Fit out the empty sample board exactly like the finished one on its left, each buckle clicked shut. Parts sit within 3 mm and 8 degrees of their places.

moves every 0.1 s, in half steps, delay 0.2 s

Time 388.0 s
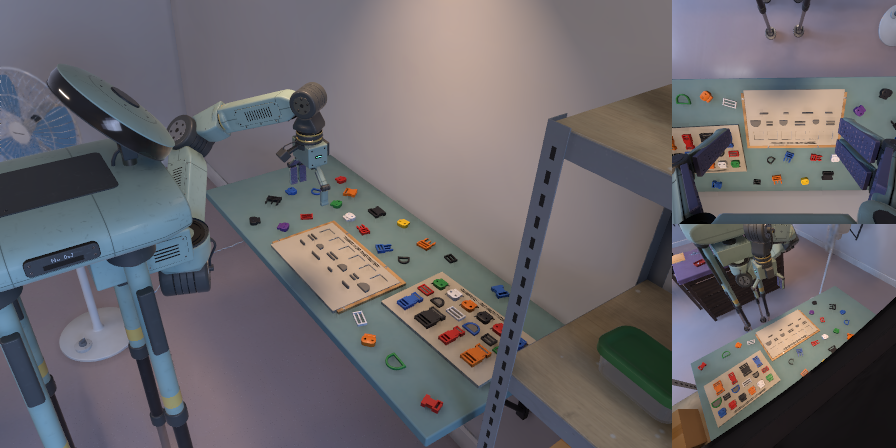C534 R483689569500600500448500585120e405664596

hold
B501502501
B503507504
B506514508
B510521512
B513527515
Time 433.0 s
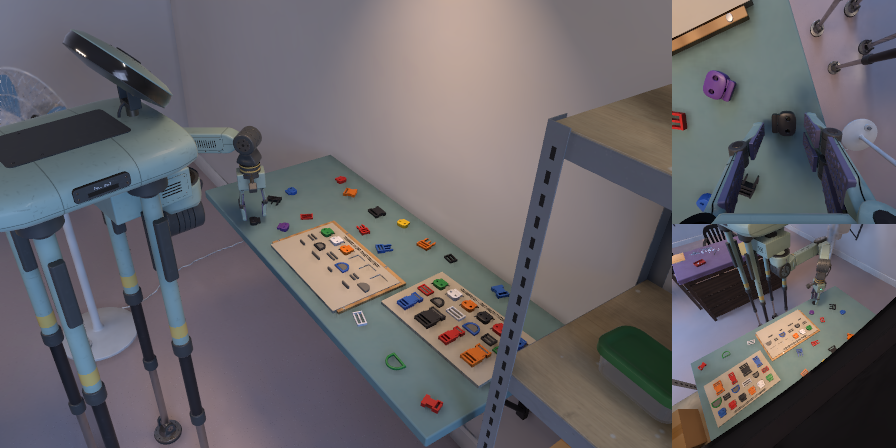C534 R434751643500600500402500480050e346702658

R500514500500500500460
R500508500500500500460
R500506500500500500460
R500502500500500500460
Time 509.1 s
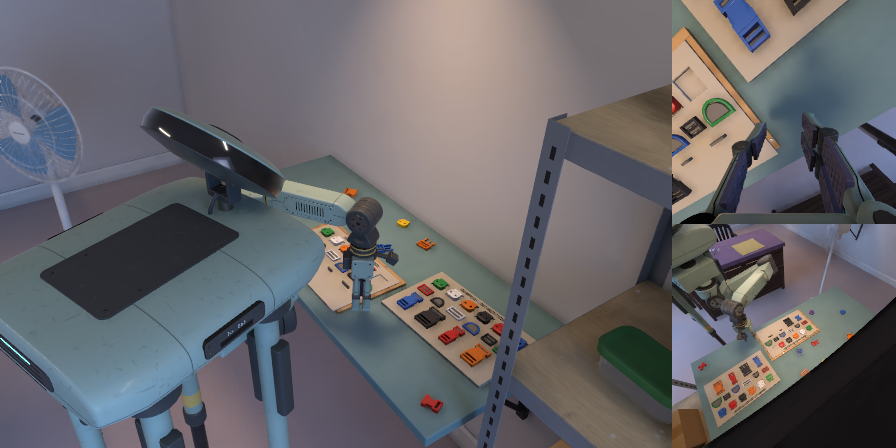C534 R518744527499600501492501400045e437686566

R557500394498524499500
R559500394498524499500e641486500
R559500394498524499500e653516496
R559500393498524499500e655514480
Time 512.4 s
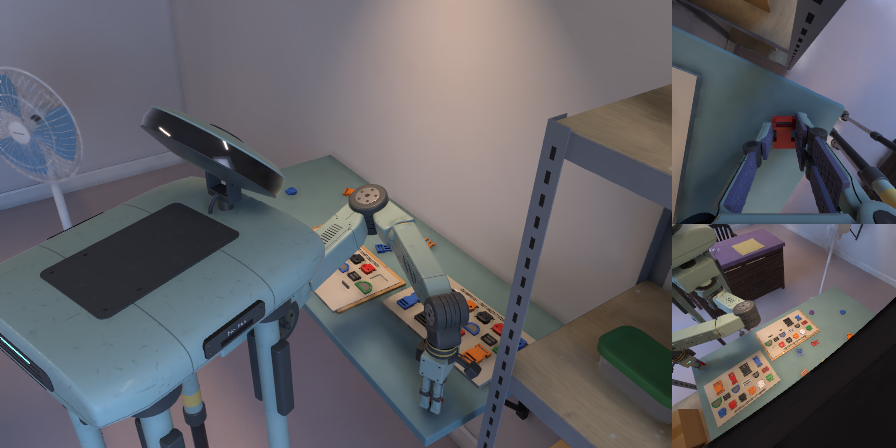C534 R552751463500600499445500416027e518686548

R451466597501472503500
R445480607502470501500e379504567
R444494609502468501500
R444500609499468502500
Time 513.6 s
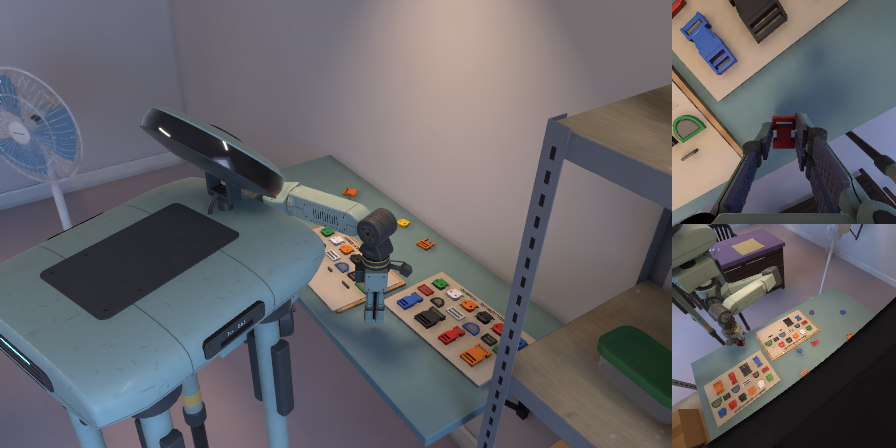C534 R519744526501600499505499400027e437696568

R444500609502470501500e404482454
R444500609502470501500e422492457
R446504610502468501500
R447516608502468501500
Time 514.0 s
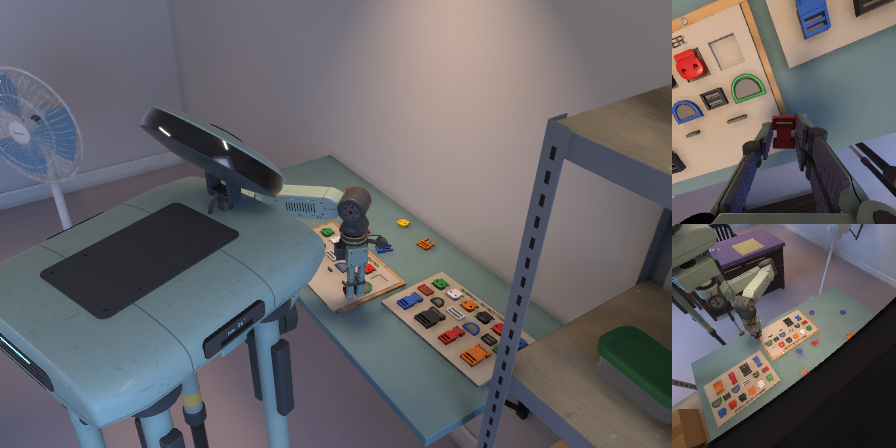C534 R507744549500600499528499404027e416696559

R447528603502470501500
R457528584502476501500
R471522560502484501500
R486512529502492501500
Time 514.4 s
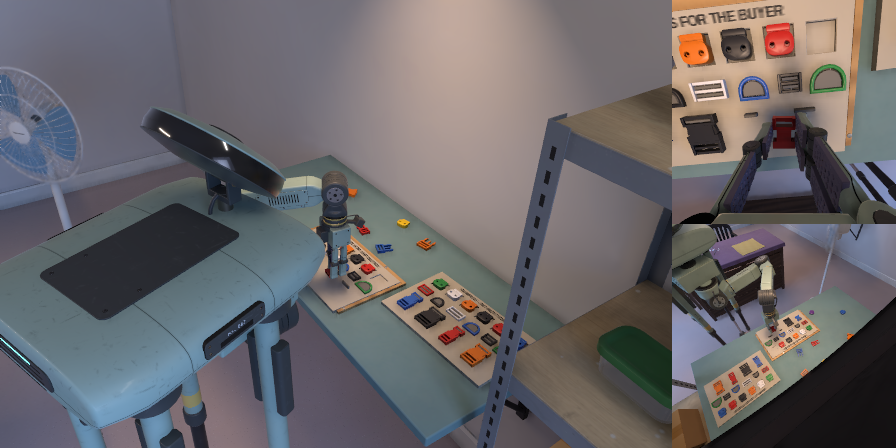C534 R495747571500600499549499413027e407699554

R496504509
hold
hold
hold
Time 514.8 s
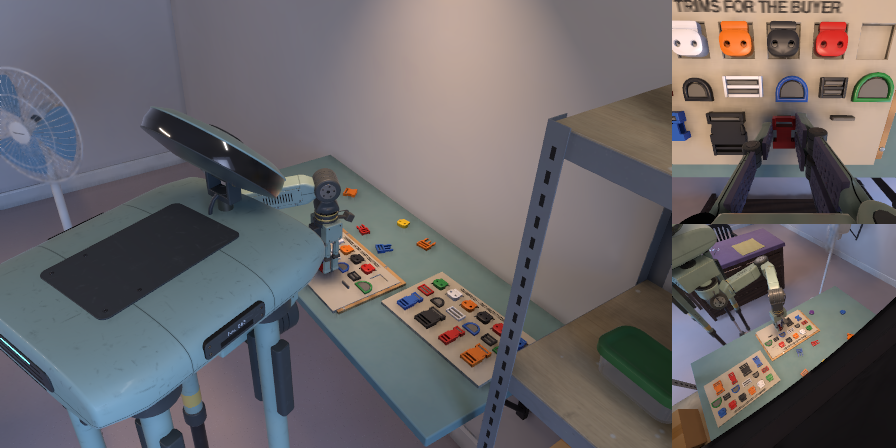C534 R493750577500600500554500416027e406700553

R502504501
R502508501
R502512501
R500514500
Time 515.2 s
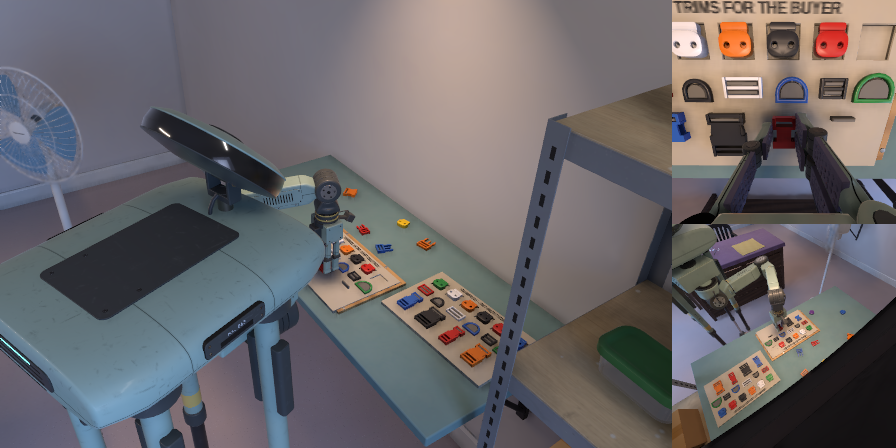C534 R493750577500600500554500416027e406700554

R500514500
R500512500
hold
R500502500
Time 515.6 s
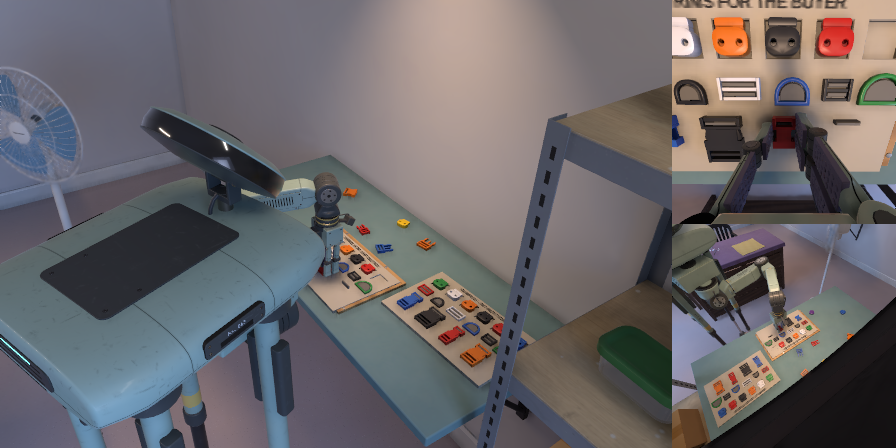C534 R493753577500600500554500416027e406702554

hold
hold
R500502500500500500510
R500502500500500500505
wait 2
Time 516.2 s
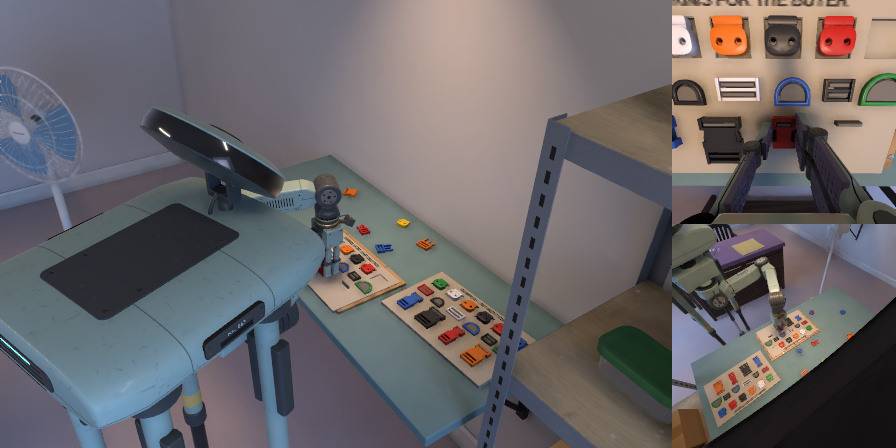C534 R493754577500600500554500416033e406702554

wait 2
R500484500
R501468503500498500512
R510464517500486500500
R522468537500470500500
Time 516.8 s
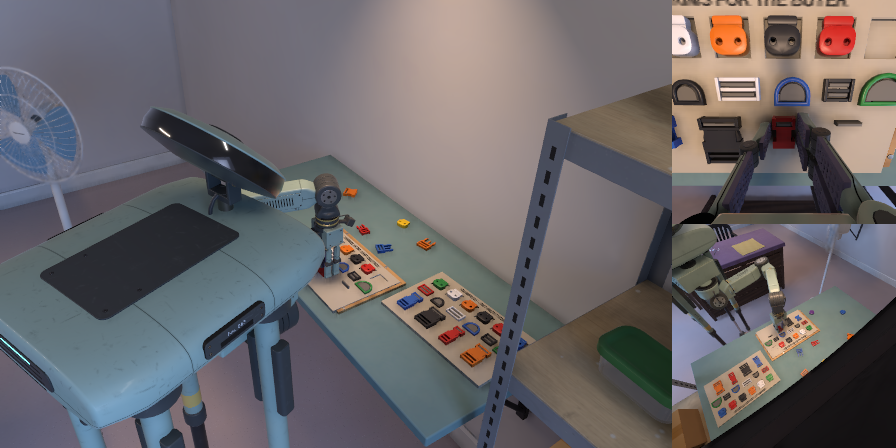C534 R493751577500600500554500416033e407700554

R537474563500448500500
R552478584500430500500
R558488595501422498500
R555498592503424499500e574494537
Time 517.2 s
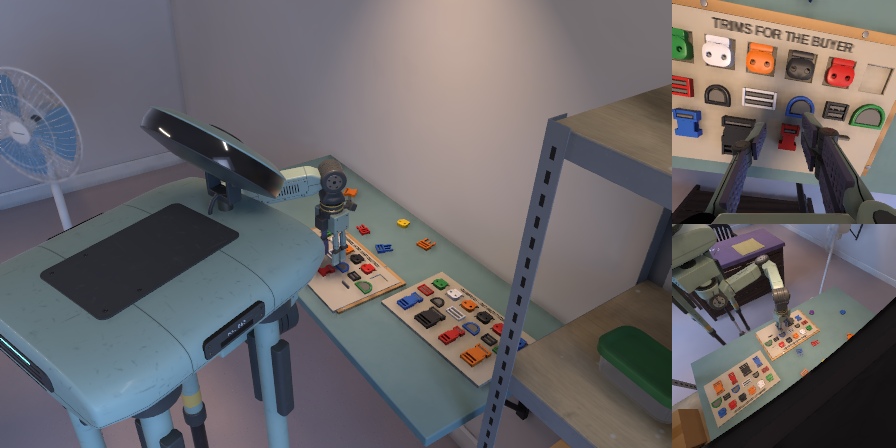C534 R499745587500600499576500435045e417694559

R554502594502422501500e579496535
R554510594502422501500
R556520595503422499500
R554528589503426499500
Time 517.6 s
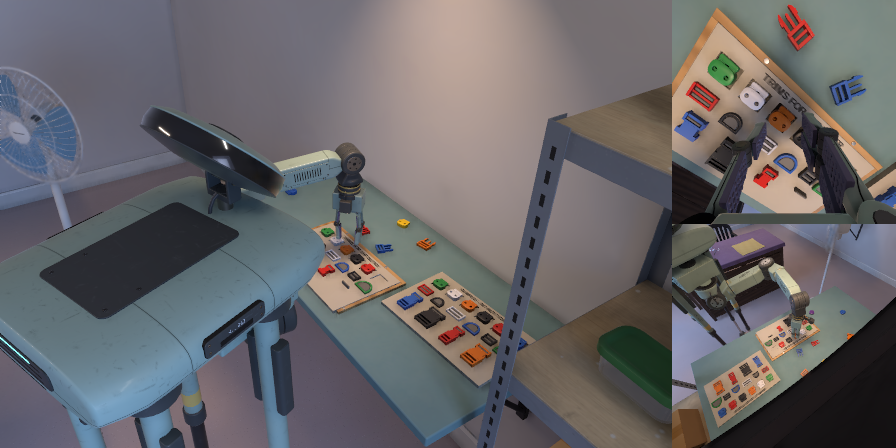C534 R511744608500600499599500488045e434693567

R544528572503440499500
R530520549504460502500
R513510525504478502500
hold
